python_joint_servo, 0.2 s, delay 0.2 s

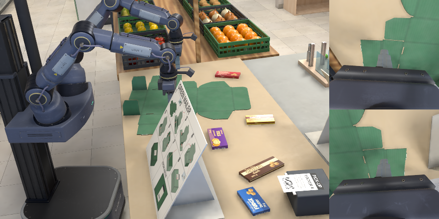R joints -8 47 -6 63 -16 72 8, 599 -204 84, 0 0 -100, 2 -100 0, 0. L joints -5 46 0 65 -21 72 12, 594 202 83, -1 0 -100, 1 -100 0, 0. Torso joints 405. Base. Camera 797 -1678 859, -13 87 -47, 99 11 -9
right.servo_j([-0.134, 0.816, -0.108, 1.105, -0.283, 1.259, 0.135])
right.gripper.move(0.000)
left.servo_j([-0.084, 0.799, -0.003, 1.135, -0.360, 1.260, 0.218])
left.gripper.move(0.000)
torso.move(0.405)
base.move(0.000, 0.000, 0.000)

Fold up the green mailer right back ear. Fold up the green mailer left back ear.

right.servo_j([-0.079, 0.994, -0.103, 0.794, -0.270, 1.367, 0.062])
left.servo_j([-0.044, 0.967, -0.005, 0.843, -0.353, 1.356, 0.136])
